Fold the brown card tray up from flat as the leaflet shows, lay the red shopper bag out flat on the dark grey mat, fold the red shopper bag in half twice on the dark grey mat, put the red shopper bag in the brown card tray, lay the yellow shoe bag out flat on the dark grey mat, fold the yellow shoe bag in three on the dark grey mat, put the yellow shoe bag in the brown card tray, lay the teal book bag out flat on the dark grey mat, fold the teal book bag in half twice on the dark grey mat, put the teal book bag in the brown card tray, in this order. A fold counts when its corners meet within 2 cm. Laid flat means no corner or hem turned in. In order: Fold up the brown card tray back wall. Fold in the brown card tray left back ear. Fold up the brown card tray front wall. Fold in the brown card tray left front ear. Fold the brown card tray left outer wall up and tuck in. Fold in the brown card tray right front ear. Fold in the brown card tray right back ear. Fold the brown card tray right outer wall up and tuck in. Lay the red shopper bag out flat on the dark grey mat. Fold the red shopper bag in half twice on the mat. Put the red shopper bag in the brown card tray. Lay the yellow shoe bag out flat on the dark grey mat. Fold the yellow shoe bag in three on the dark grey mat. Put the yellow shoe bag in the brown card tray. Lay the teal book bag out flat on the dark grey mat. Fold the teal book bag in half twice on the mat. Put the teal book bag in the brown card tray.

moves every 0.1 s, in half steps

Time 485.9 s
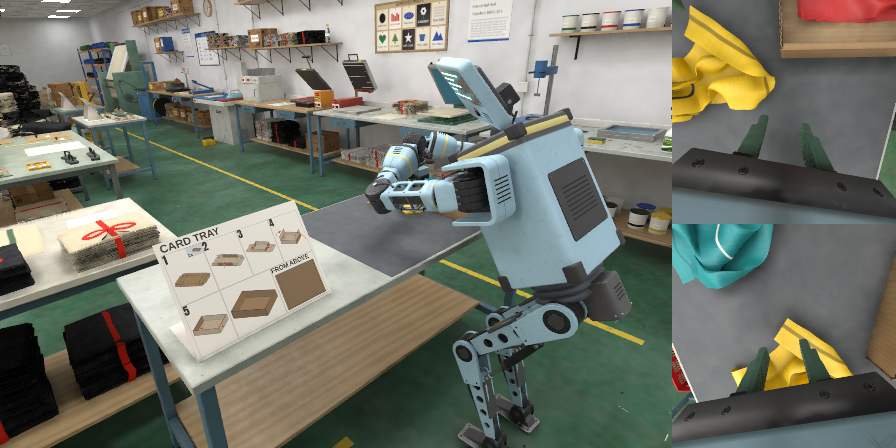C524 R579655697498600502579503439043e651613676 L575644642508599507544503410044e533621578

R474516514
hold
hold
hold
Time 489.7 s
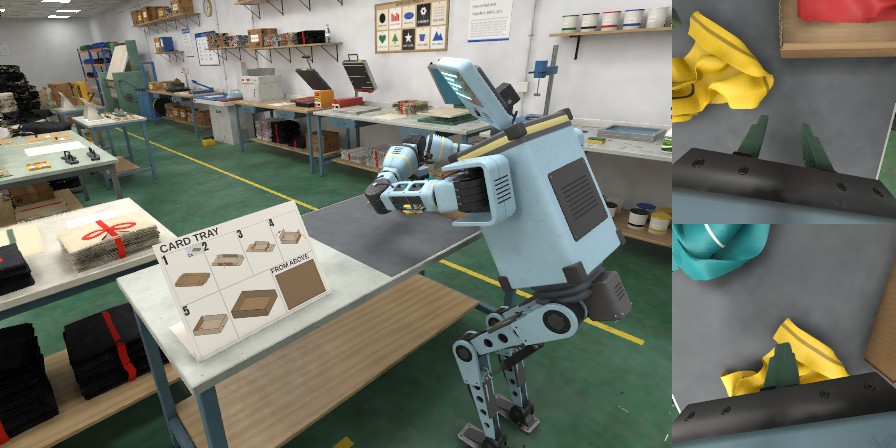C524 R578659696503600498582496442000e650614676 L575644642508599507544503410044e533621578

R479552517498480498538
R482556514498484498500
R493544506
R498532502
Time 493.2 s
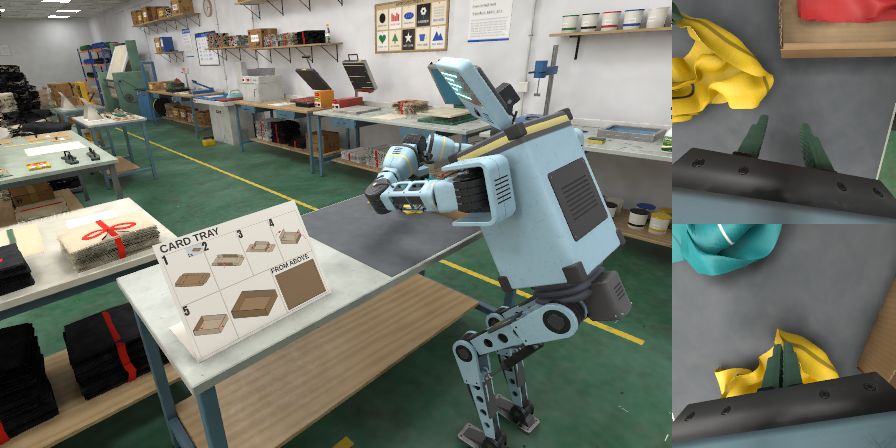C524 R580657696502600499587498450002e653613677 L575644642508599507544503410044e533621578

R518436517508500507500
R520438516506500507500
R522446516502498512500
R526452517499494515500
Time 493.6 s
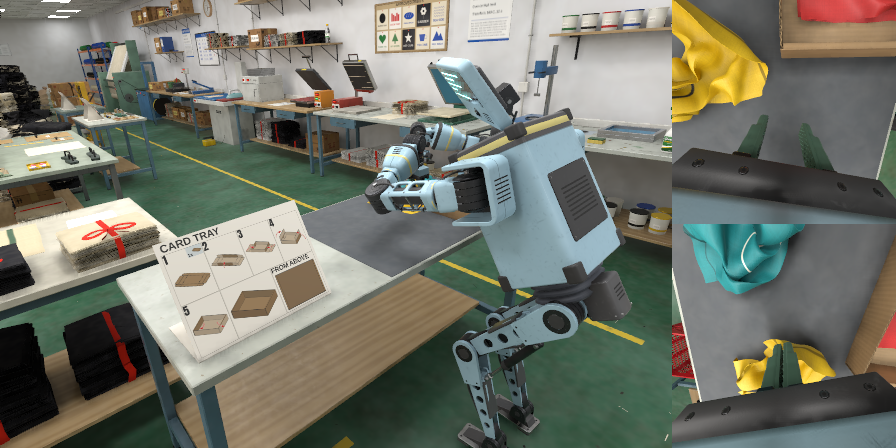C524 R584643700495600503587506451002e660609680 L575644642508599507544503410044e533621578

R532460516493492518500
R534464515490490520500
R535470513488490521500
R535472513488490521500
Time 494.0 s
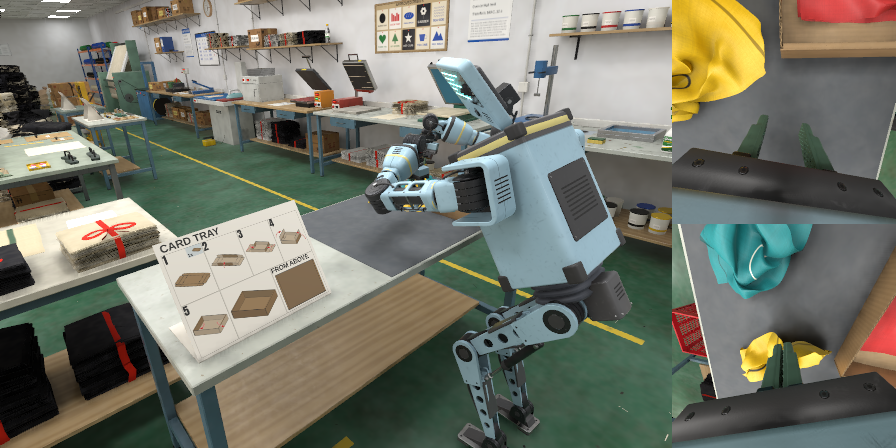C524 R592635703481598496589516456002e671608683 L575644642508599507544503410044e533621578

R522482508493492514500
hold
hold
R500502500
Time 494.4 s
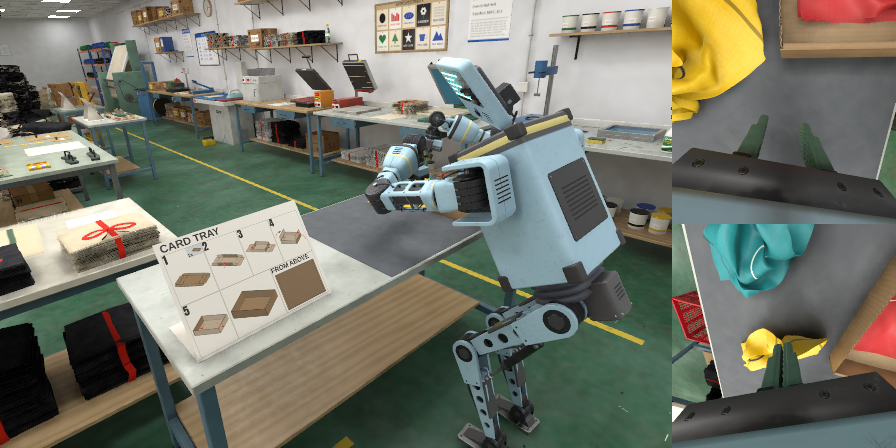C524 R594633704475597492589520459002e675609684 L575644642508599507544503410044e533621578

hold
hold
hold
hold
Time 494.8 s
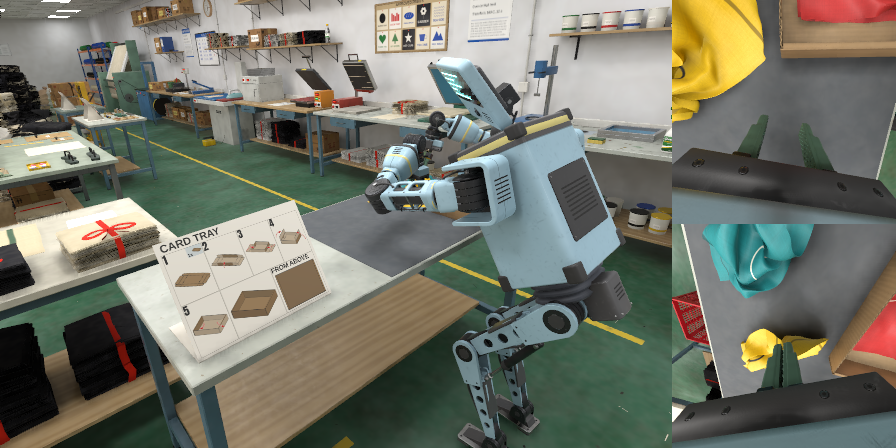C524 R595633704475597492589520459002e676609684 L575644642508599507544503410044e533621578

R487466488507506505500 L479496476502504500500e470486474
R474430475514512509500 L455492452502506498500e440470445
R469412468517514513500 L445490442502506498500e433460432
R469414470517514513500 L447492442502508498500e441462431
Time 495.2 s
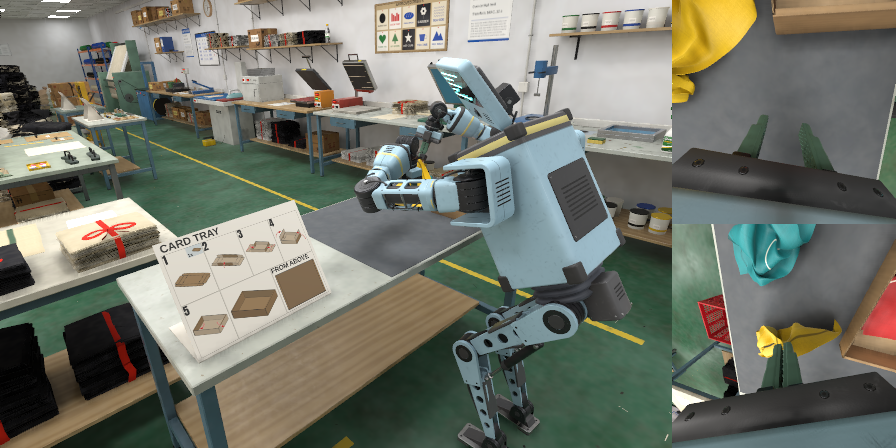C524 R589618699468595505583530454002e674604684 L566642632509599508540504408044e523615569

R472418471515514513500 L452492447502508498500e451476431
R471426467515512511500 L453494449502506498500
R467436458510512510500e476458495 L453494451504506497500
R463450449506514509500e474460493 L456498456505506495500
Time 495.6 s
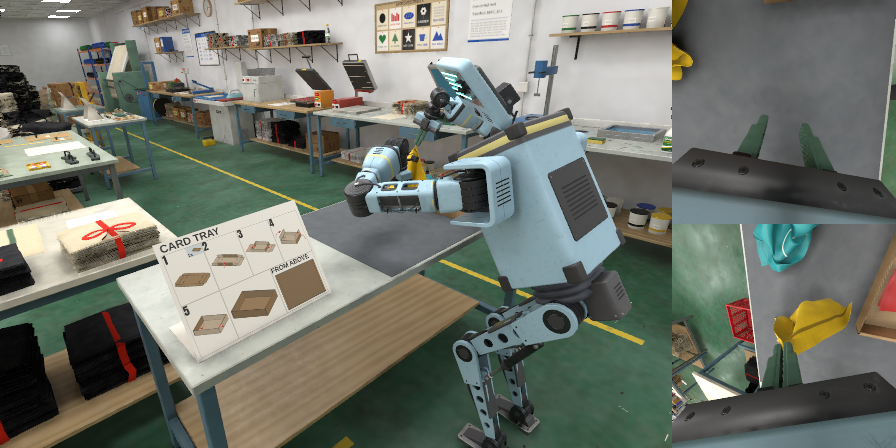C524 R582603691462591517576541449002e669596683 L556641621512599510535506407044e514613554

R458466437502514508500e467472490 L460504463505506495500
R456478427497512507500 L462508467505506495500
R454484424495512507500 L463508469507506494500
R454490424495512507500 L465512470507504492500
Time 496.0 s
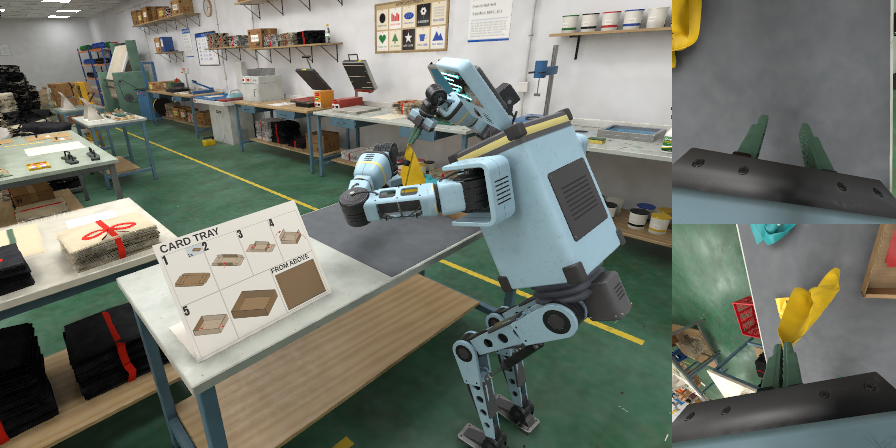C524 R572598675459589519568544441002e660591680 L547643614517597515531509405044e510615541

R453490422495512505500 L465510470507504492500
R453490422493512506500 L465510470507504494500
R452490418493512506500 L465510470507504494500
R456492425495512505500 L470510474507504494500
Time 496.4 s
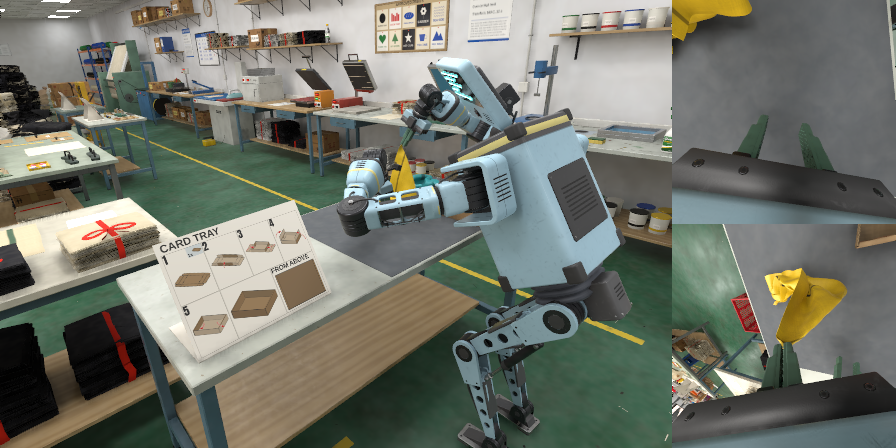C524 R562596657457588519560544433002e648588675 L540645608522596519529512405044e508617528

R472494455497508505500 L480506484505504495500
R491498486 L493502495502502498500
hold
hold
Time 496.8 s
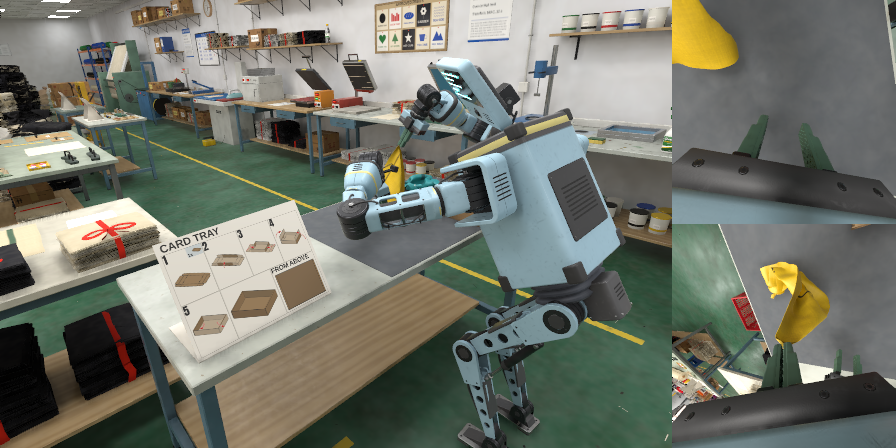C524 R560596654456588520558544432002e643587672 L538645606524595520528513405044e508618524

hold
L500500498
hold
hold
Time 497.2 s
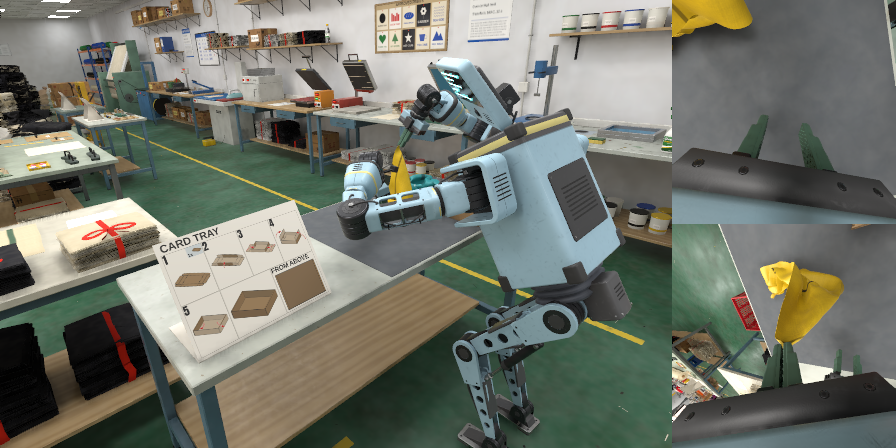C524 R560596654456588520558544432002e643587672 L538645606524595520528513405044e508618524

hold
hold
hold
hold
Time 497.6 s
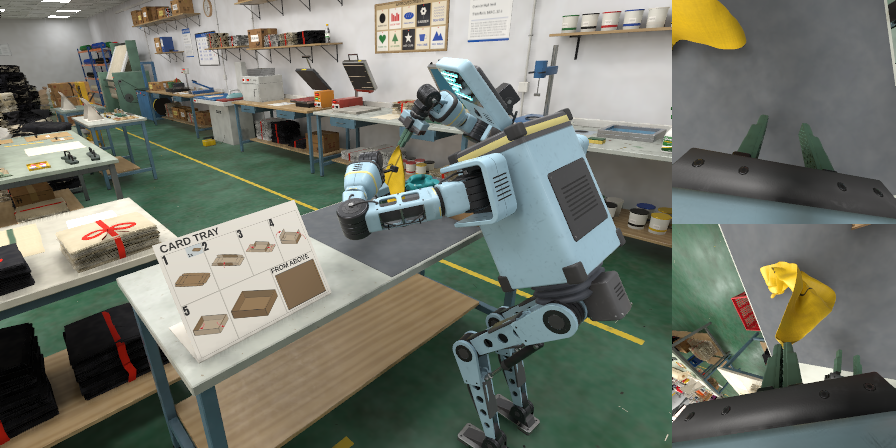C524 R560596654456588520558544432002e643587672 L538645606524595520528513405044e508618524

hold
hold
hold
hold
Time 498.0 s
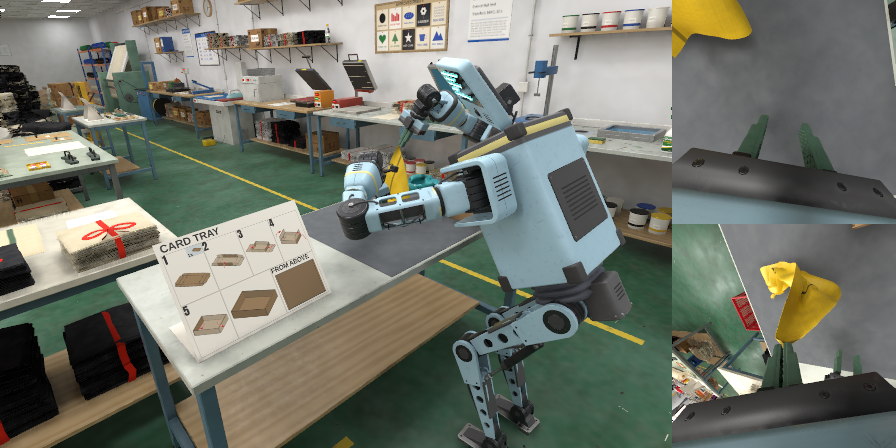C524 R560596654456588520558544432002e643587672 L538645606524595520528513405044e508618524

hold
hold
hold
hold
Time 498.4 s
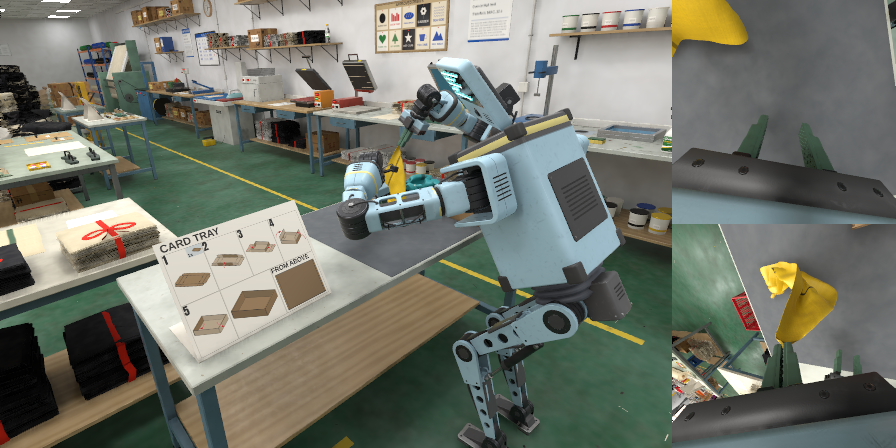C524 R560596654456588520558544432002e643587672 L538645606524595520528513405044e508618524

hold
hold
hold
hold
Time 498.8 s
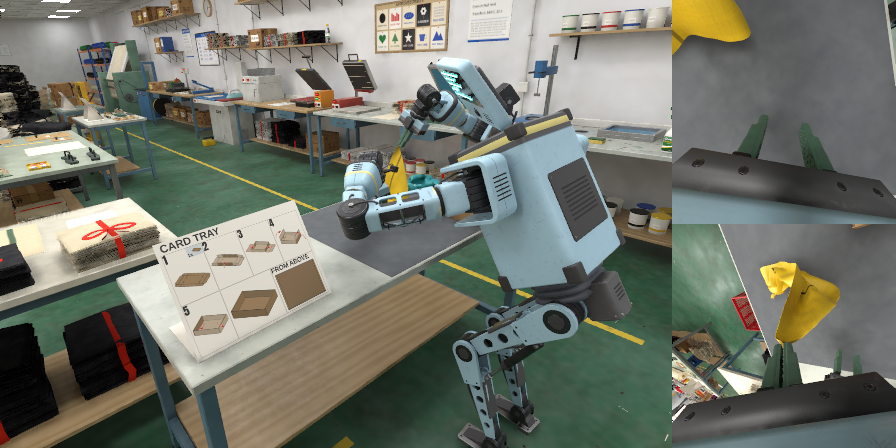C524 R560596654456588520558544432002e643587672 L538645606524595520528513405044e508618524

hold
hold
hold
hold
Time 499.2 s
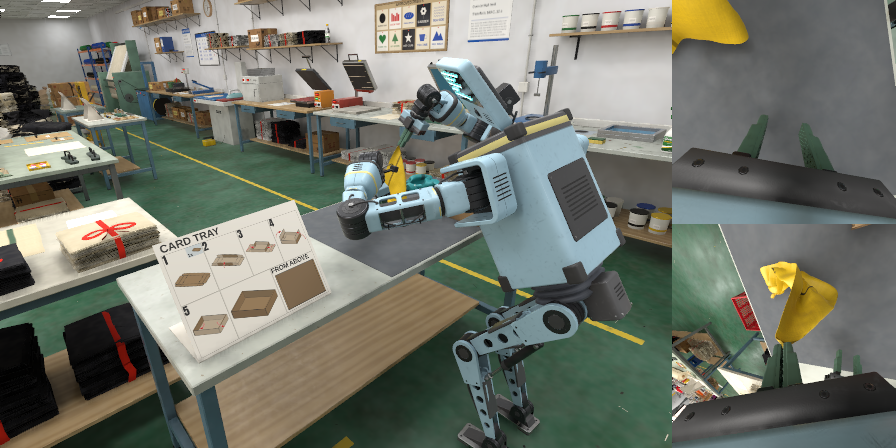C524 R560596654456588520558544432002e643587672 L538645606524595520528513405044e508618524

hold
hold
hold
hold
hold
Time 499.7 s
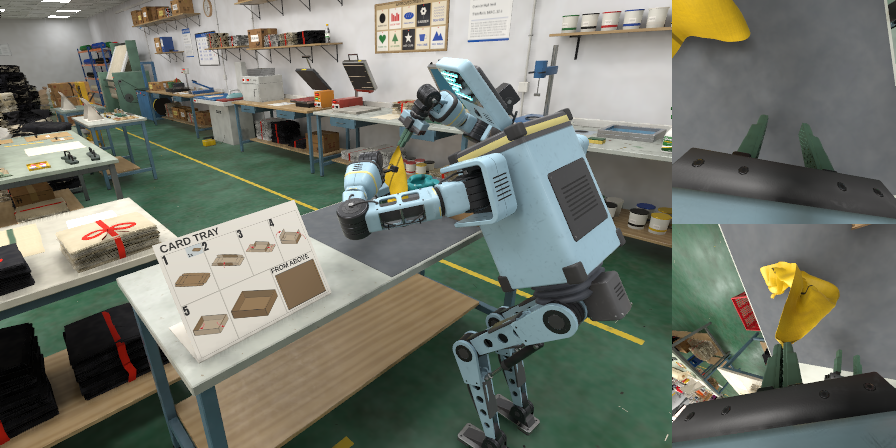C524 R560596654456588520558544432002e643587672 L538645606524595520528513405044e508618524

hold
hold
hold
hold
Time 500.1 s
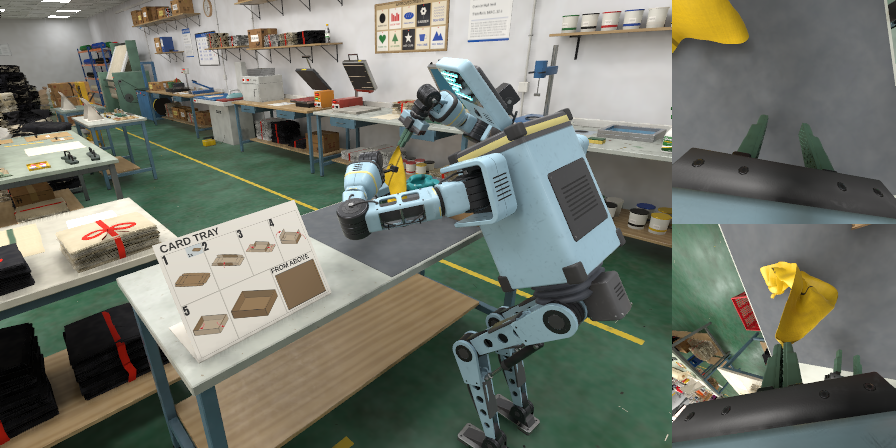C524 R560596654456588520558544432002e643587672 L538645606524595520528513405044e508618524

L494492538501498484500
L487484576503496465503
L486480591503496456500
L486480589503496456500
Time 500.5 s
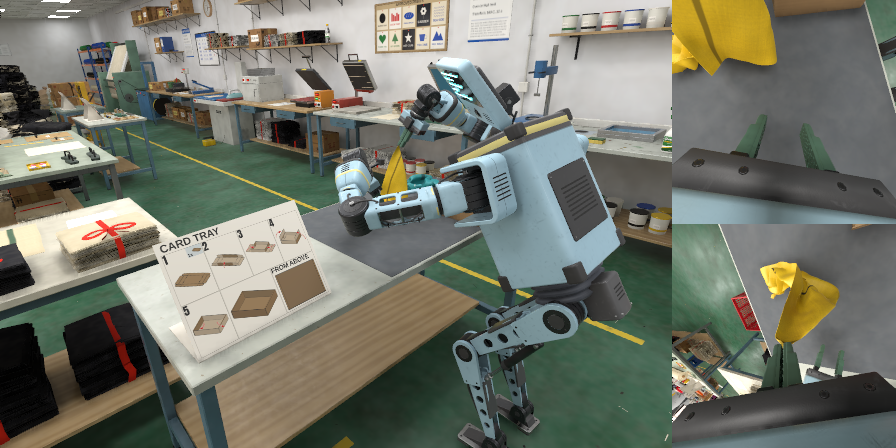C524 R560596654457588520558544432002e643587672 L536642622547586522532506406047e509620534

L485480587504496458500
L487482586504496458503
L489488586504494458500
L492496579504494458500
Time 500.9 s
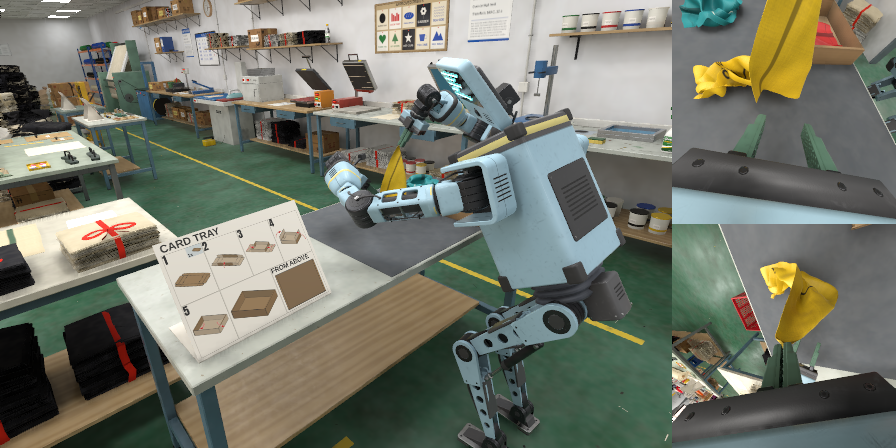C524 R560596654457588520558544432002e643587672 L533639640571566525536497407050e516622552

L498506568504496460500
R500500500 L502516559502496463500
L502516540503496473500
L502508518
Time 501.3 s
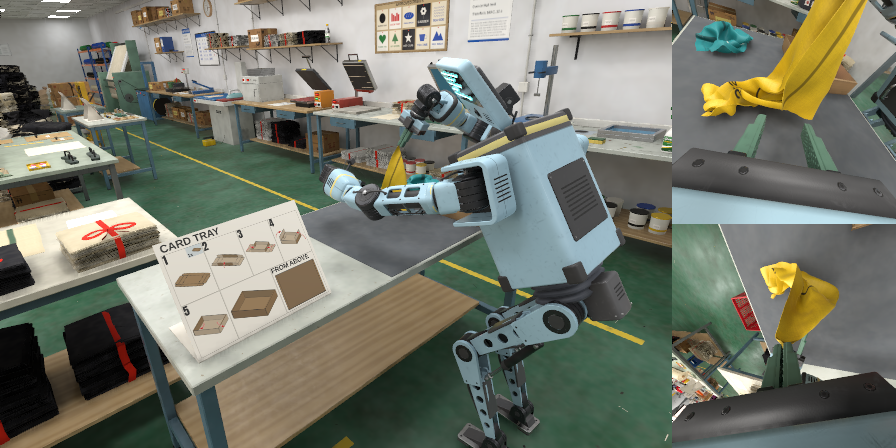C524 R560596654457588520558544432002e643587672 L534641651584546528536490407050e524622568

hold
hold
hold
hold
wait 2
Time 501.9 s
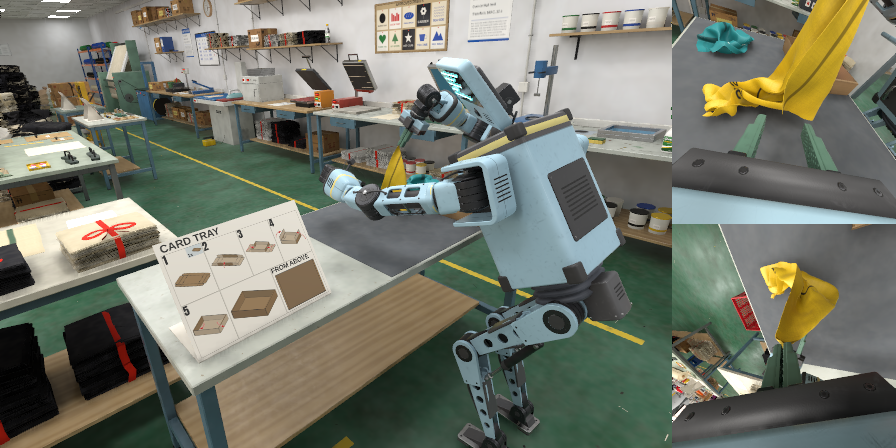C524 R560596654456588520558544432002e643588672 L534641651584547528536490407050e525622568

L513508505
L528516508
L533518512e503514495
L531516510
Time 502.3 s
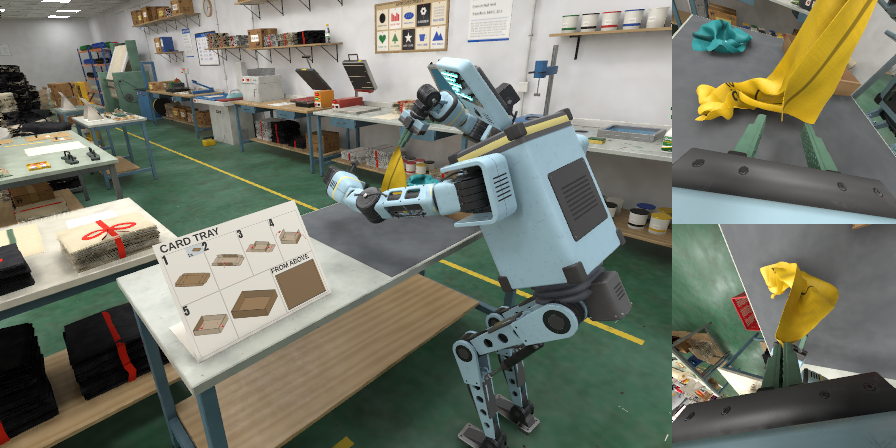C524 R560596654456588520558544432002e643587672 L539644652584547528536490407050e525624567

L531516510
L531518510
L520510506
hold
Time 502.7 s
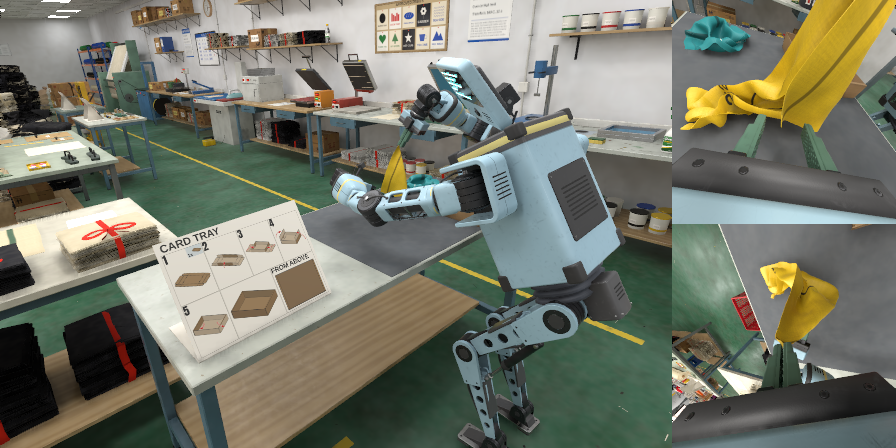C524 R560596654456588520558544432002e643587672 L544647654584547528536490407050e526627567

hold
L500500500500500498490
hold
L500500500500500500500
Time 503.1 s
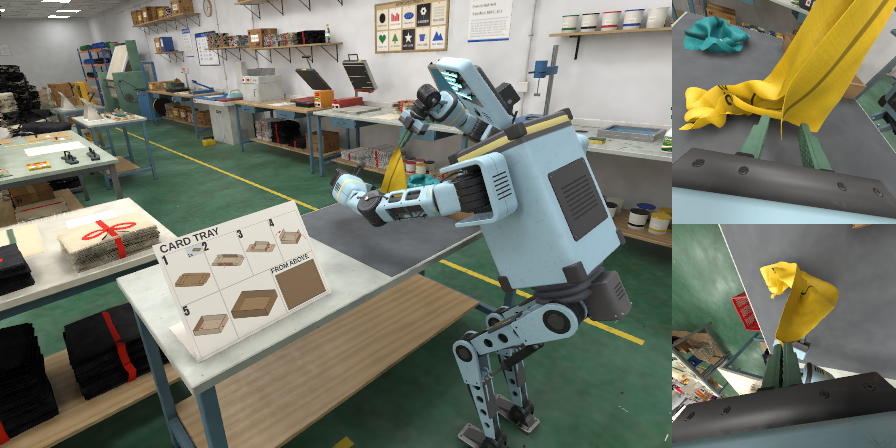C524 R560596654456588520558544432002e643587672 L544647654584546528536490407040e526627567

hold
hold
L500500500500500500490
hold
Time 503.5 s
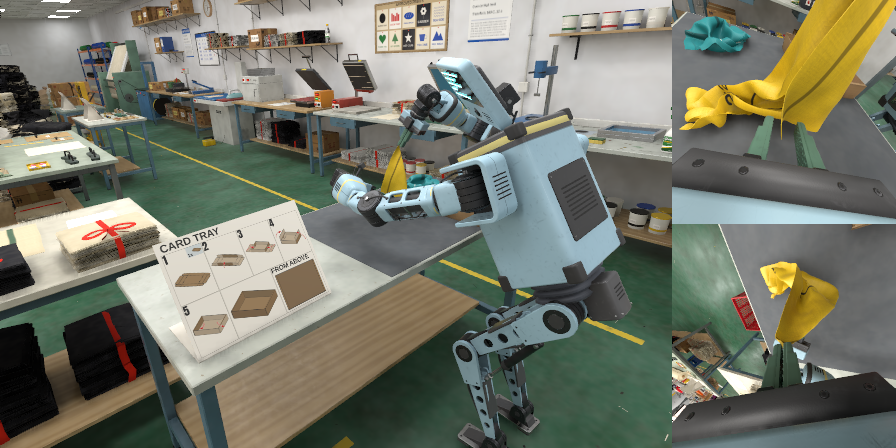C524 R560596654456588520558544432002e643587672 L544647654584546528536490407030e526627567

L500500500500500500490
hold
L500500500500500500490
hold
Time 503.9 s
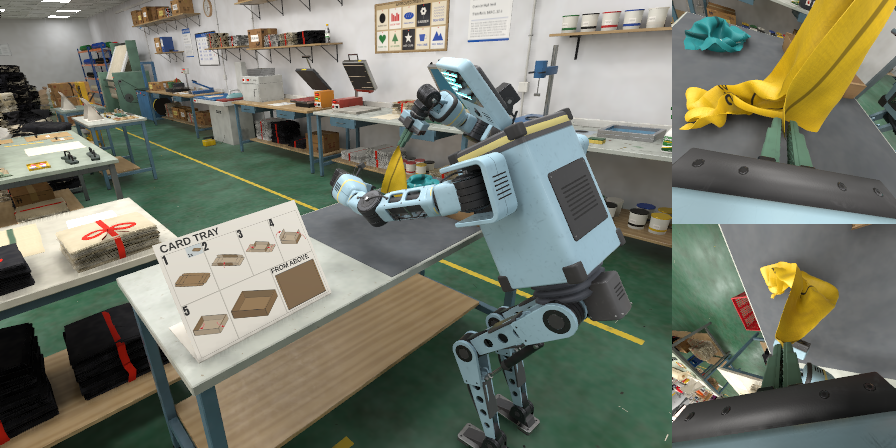C524 R560596654456588520558544432002e643587672 L544647654584546528536490407010e526627567

L500500500500500500490
hold
hold
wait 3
R494506511499498504500 L480476492507494515500
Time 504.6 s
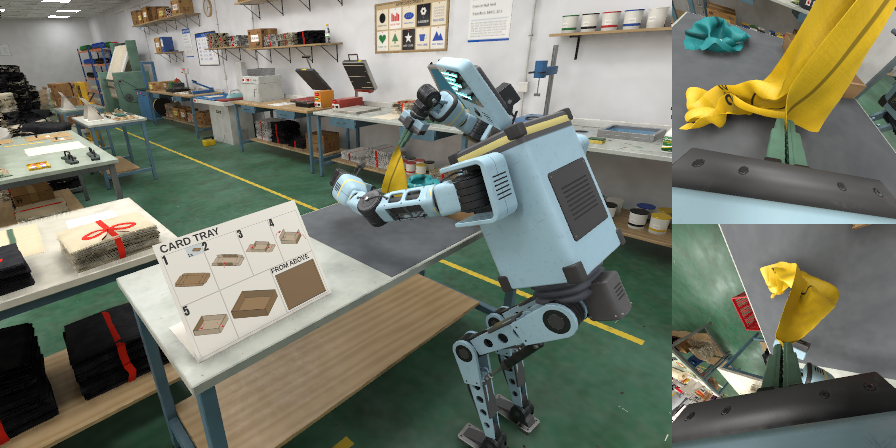C524 R560596654456588520558544432002e643587672 L544647654584546528536490407002e526627567

R486512523497498507500 L460452484515486532500
R483514526498496509500 L449442480520482537500
R483512524500496510500 L451442480519484535500
R483514526498496511500 L451442482519484535500e462466445
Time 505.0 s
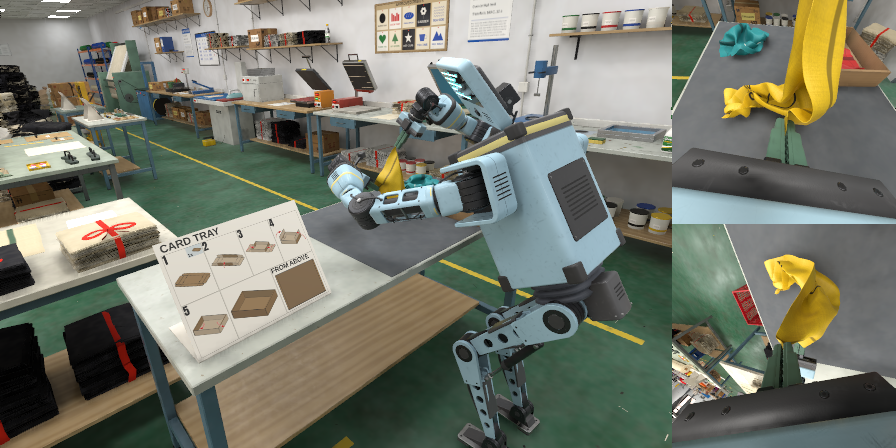C524 R556598659451585517557547433002e646591674 L535636650566561544547512412002e517624554

R483516528498496511500 L452442483518484537500
R481516528498494511500 L450442484516482536500
R480518531496494511500 L448440484513480534500
R474522534497494513500 L447440489509478535500
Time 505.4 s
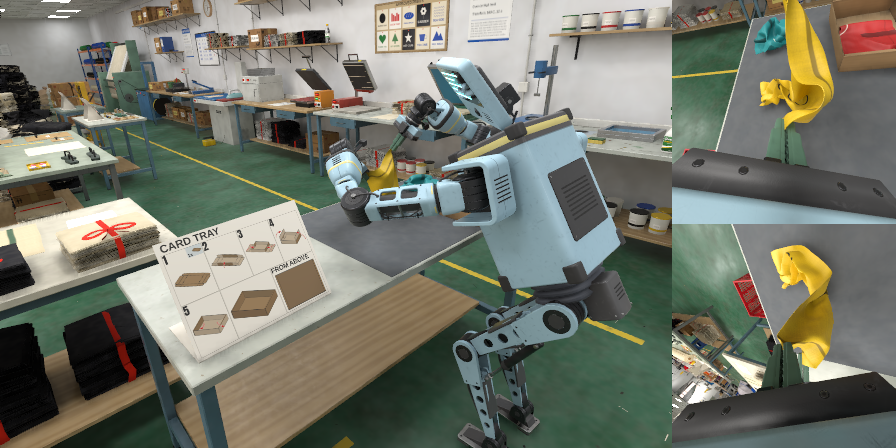C524 R552602665444582513556550434002e648596676 L523623647541569559552536422002e511616544

R471526537497494515500 L447440491505474536500
R469530537497492515500 L447440493503472536500
R470528535497492515500 L447444493503474534500
R480518523 L467464497500484520500
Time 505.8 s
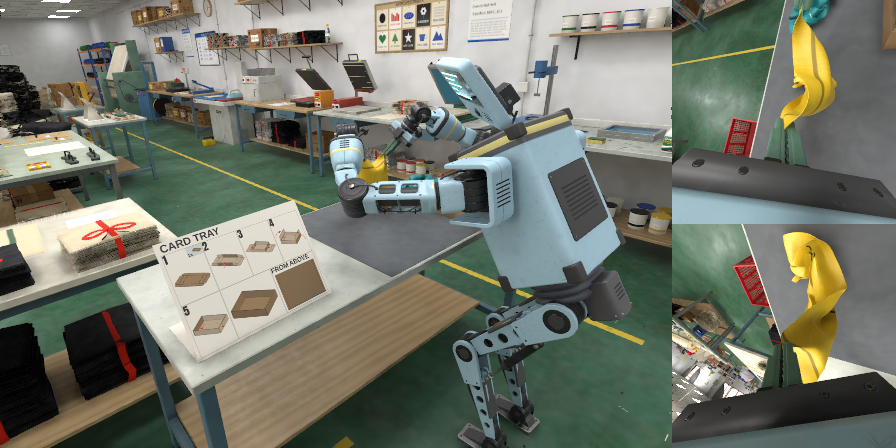C524 R546608673435575507555554436002e650604677 L512610645509574567554553435002e509607540

R494506509499498504500 L489488498499494506500
hold
R502500500500500500500
R500500498
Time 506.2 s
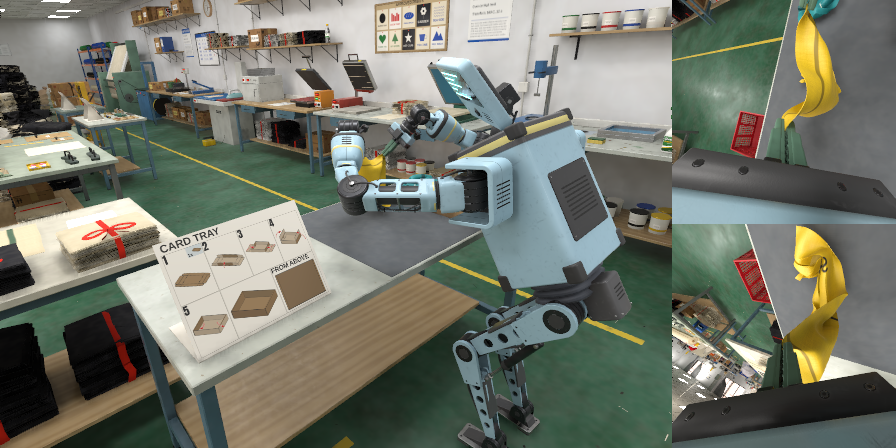C524 R545609674433574506554555436002e650605677 L510608645505574567554554436002e508605540

hold
R500496500 L500498500
R500486500e500488498 L500486500500500502500e503496504
R502470498e497478495 L500470500e506490509
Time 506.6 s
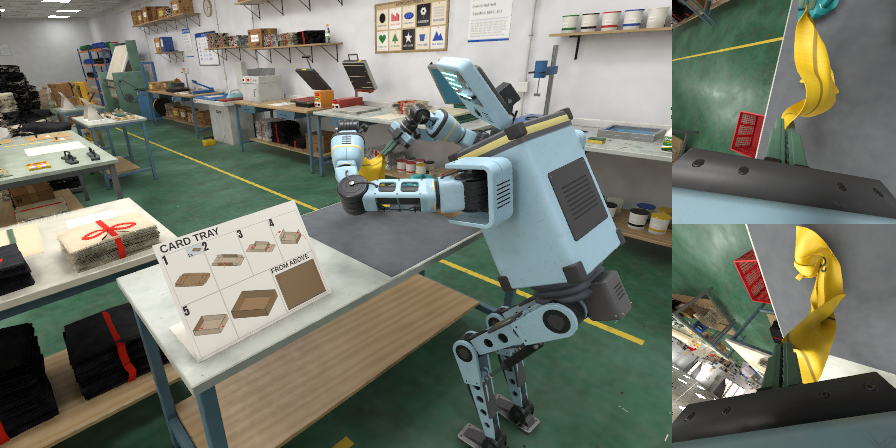C524 R545608674433574507554554436002e650604676 L510607645505574567554554436002e509605541

R502458498e496468493 L500458500e508480511
R500450500e496462491 L500450500502498500500e511474512
R500446500502500502500e498456490 L502446500e510466508
R500452500e502456491 L500454500500500502500e509462504
